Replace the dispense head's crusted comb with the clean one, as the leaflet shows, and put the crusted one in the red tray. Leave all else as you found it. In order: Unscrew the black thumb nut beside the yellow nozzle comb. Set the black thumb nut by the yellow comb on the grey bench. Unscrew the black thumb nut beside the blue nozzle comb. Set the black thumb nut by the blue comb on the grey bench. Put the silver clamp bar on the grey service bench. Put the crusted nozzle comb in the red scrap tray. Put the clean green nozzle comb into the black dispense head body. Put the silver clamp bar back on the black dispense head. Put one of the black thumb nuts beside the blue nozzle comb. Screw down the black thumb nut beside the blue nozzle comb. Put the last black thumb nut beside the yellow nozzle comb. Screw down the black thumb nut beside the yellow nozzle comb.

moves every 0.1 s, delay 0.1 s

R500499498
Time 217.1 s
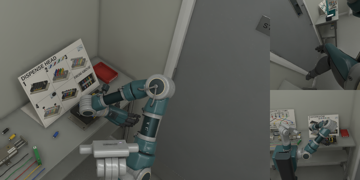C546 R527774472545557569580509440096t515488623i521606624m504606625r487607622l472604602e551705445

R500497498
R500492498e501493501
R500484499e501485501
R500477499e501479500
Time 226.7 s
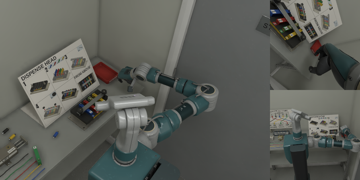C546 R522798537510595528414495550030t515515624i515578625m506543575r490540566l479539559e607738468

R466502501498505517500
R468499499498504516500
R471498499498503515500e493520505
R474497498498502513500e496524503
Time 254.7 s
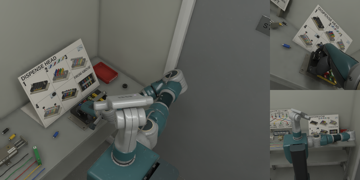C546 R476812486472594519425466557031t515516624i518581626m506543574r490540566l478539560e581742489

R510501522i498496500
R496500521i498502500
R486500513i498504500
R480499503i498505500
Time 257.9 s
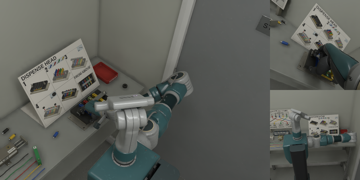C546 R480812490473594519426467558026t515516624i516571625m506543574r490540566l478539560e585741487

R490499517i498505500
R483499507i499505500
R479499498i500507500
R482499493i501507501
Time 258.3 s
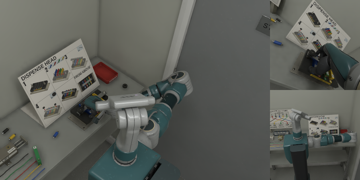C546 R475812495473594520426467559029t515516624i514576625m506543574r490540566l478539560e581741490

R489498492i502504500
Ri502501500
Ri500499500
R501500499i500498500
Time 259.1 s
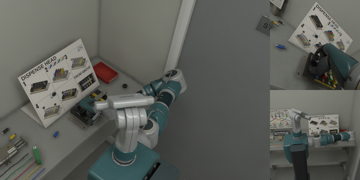C546 R472812490473594520426466558032t515516624i515583625m506543574r490540566l478539560e576742492

R517499487i500491500
R522500498
R520500510i499491499
R514501520i498496499
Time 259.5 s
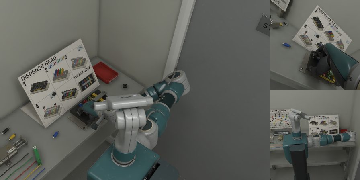C546 R479812488473594520425466558027t515516624i516573625m506543574r490540566l478539560e583741488

R501500520i499501500
R490500516i499504500
R483499507i500505500
R479499498i500507500
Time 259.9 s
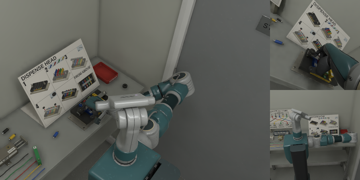C546 R477812495473594520426467558027t515516624i515573625m506543574r490540566l478539560e583741489

R481499488i500507501
R487498479i501504501e484500509
R498498477e493499504
R509498481i501497500e505498498
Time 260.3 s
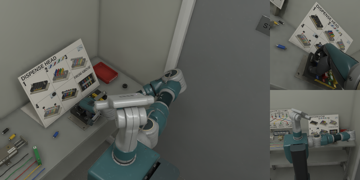C546 R472812489473594520426466558032t515516624i515582626m506543574r490540566l478539560e575742492

R518500489i501496500
R521500499i500495499
R518500510i499497499
R512501519i498501500
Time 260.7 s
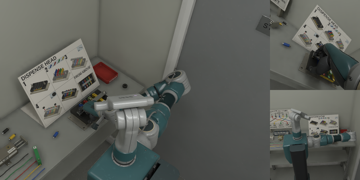C546 R479811488473594520426466558028t515516624i517574625m506543574r490540566l478539560e583741488

R501501520i498504500
R490500516i498505501
R482499508i499504500
R479499498
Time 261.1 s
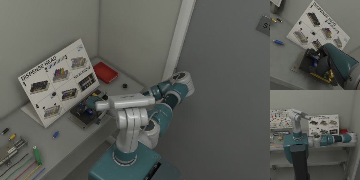C546 R477812495473594520426466558030t515516624i514579625m506543574r490540566l478539560e582741489

R483499489
R490499481
R501499479
R510499481i501495500
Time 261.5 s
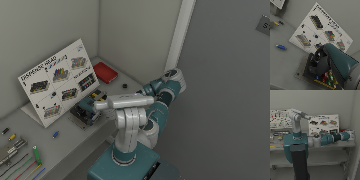C546 R472812489473594520426466558031t515516624i515582625m506543574r490540566l478539560e576742492

R518500489
R521500500i500495500
R518500511
R511500518i498502501
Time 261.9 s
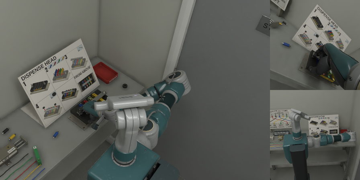C546 R479811488473594520426466558028t515516624i516574625m506543574r490540566l478539560e583741488

R501500519i499503501
R490500517i499505501
R482500511i499504500
R476499504i500504500
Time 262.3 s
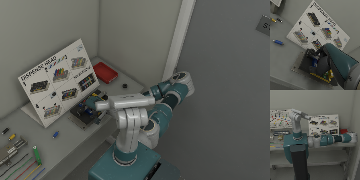C546 R477812495473594520426466558029t515516624i514578626m506543574r490540566l478539560e582741489

R478498500500500496500
R485496499501501490500i501500499
R491495499502502486500e474494512
R495495498502502483500i500499500e472491512
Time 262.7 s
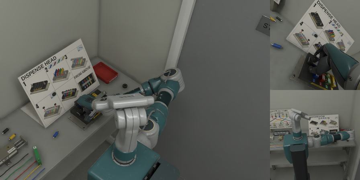C546 R470811496481596520424473559030t515516624i515578625m506543574r490540566l478539560e574741493

R496495498503502482500
R496496498502502482500
R496496498502502484500
R497497498502501486500
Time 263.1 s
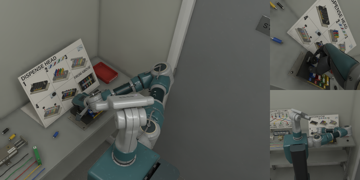C546 R469809496508597524421492561030t515516624i515578626m506543574r490540566l478539560e559737498

R498497498502501488500
R499497499501501492500
R499498498501501495500
R500499499
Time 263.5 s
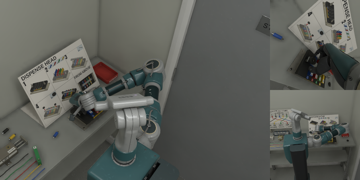C546 R469808495521594525421501561030t515516624i515578626m506543574r490540566l478539560e552735499

hold
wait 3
Rt499505500i500494500
R501499498500500501500
Ri500494500
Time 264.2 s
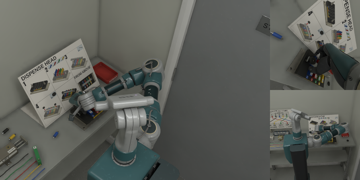C546 R469808496521594526421501562026t515518624i515575626m506543574r490540566l478539560e552735499

Rt500504500i500494500
R500499498i500494500
Rt500504500i500494500
Rt500504500i500494500
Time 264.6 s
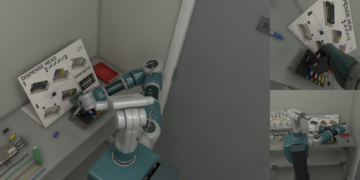C546 R469808495520594526421500562018t515523624i515568626m506543574r490540566l478539560e552735499

Rt500504500i500494500
Rt500504500i500498499
R500498499t500504499i501493498
R500492499t501512497i502486496m500500497r500500498l501501498
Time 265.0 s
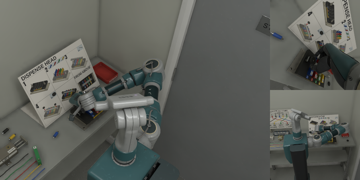C546 R469808495520594526421500562014t515525625i515565626m506543574r490540566l478539560e552735499

R502485500t502519494i504479493r500500497
R508481506t502520494m500500497r500500497l501500497
R516481515t502521494i503480493m500500497r500500497l501500497
R525488527t502520494m500500497r500500497
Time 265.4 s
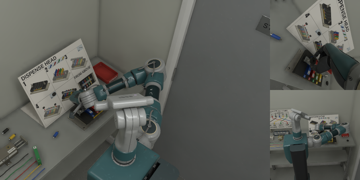C546 R471802497521594526421500562012t515526624i517563626m506543571r490540563l479539557e558734498

R532495536m500500497r500500497l500500498
R536500541m500500497r500500497l500500498
R537500541
R536501540m500500497r500501497l500501498
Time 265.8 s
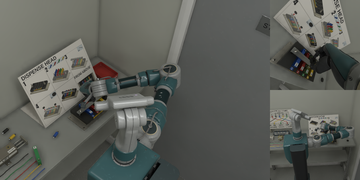C546 R484801513521595525421501562012t515526624i515563626m506544567r490540559l479539554e577738492

R536500540
R536500541
R537501541m500501498r500501499l500501499
R536504540
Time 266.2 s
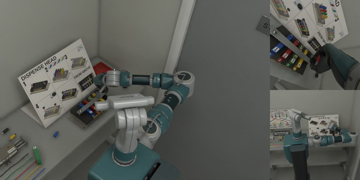C546 R499801530521595525421501561012t515526624i515563626m507544564r490541557l479540552e589740484

R534510537
R525525528t503520494r499501499l500501499
R516539518
R507546507
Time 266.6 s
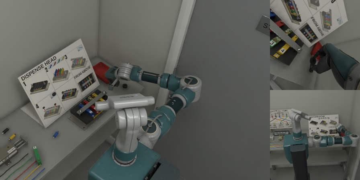C546 R511808544521595525421501561012t515526624i515563626m507545563r490542556l478542551e592741482

R502544501
R500535498
R500524498
R500515498
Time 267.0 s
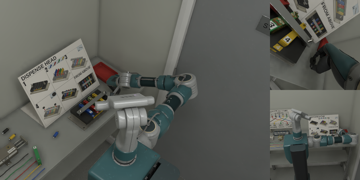C546 R512825545521595525421501561012t515526624i515563626m507545563r490542556l478542551e588741486

R500510498
R500505498
hold
hold
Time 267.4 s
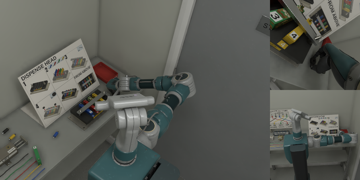C546 R512829545520595525421501561012t515526624i515563626m507545563r490542556l478542551e587741486

Rt501510498i502489497
Rt500499500i500499500
Ri500501500
Rt500499500i500501500
Rt500499500i500502500
Rt500498500i500503500
Rt500491500i500512500m500500503r500500503l500498503
Rt500487500i500519499m500500505r500499504l500499503
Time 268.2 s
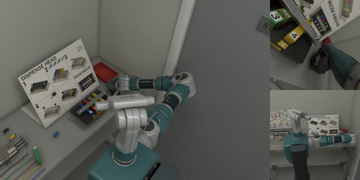C546 R512829545521595525421501561017t515523624i515566626m507545563r490542556l478542551e586741486

R500500499t500485500i500525498m500500506r500498508l501498505
Rt500491500i500520498m500500506l501500503
Rt500496500i500504500m500499505l500500503
Ri500495501m500499504r500500502l500500502
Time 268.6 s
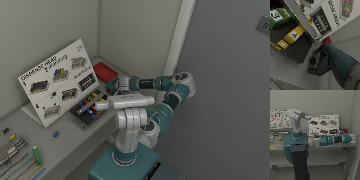C546 R512829545521595525421501561046t515508624i515593624m507544571r490540564l478540556e586741487

Rt500501500i500493501r500500502
Rt500501500l500500501
Rm500500501l500500501
hold
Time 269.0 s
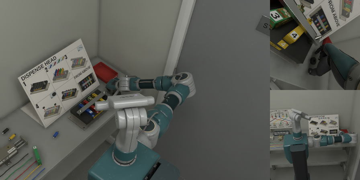C546 R512829545521595525421501561042t515508624i515586625m507543574r490540566l478540558e586741486

R500495499
R500488499
R501481498l501499501
R501476498
R501477498
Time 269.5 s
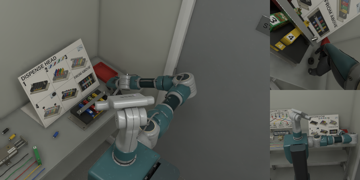C546 R512824545520595525421501561041t515508624i515586625m507543574r490540566l478539559e589740485

R499482499e505502496
R500490499e503503497
Re501502499
hold
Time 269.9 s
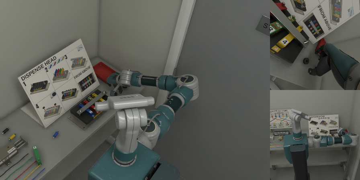C546 R512818546520595525421501562041t515508624i515586625m507543574r490540566l479539559e591741483

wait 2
Rt500499500i500501500
Rt500495500i502506501m499501511
Rt500488501i505513501m498513534
Rt500483499i506515499m499544547
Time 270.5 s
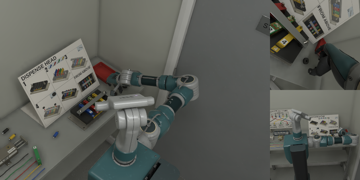C546 R512818546521595525421501561047t515505624i516591626m506543582r490540566l479539559e591741483

Rt500485498i506512498m501558536
Rm502541514
Rm501524501
Ri501501500
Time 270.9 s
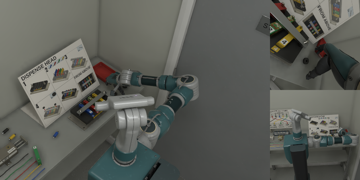C546 R512818546521595525421501561096t515488623i523605624m506598625r490540566l479539559e591741483

Rm500506500
R500493498t500505501i500490501m500491500
R500484498t500511501i500488501m500488500
R498472496500500501500t500513501i500488500m500488500
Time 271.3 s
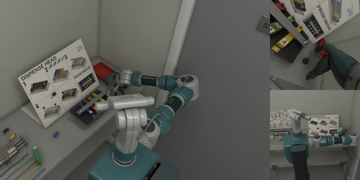C546 R512816545521595525421501561094t515491624i523599626m506600625r490540566l479539559e592741483

R494462491499500502500t500513500i500489500m500489500
R486463482496500504500t500513500i500487500m500488500
R476474471494500506500t500513500i500488500m500488500
R469488465492500508500t500513500i500488500m500488500
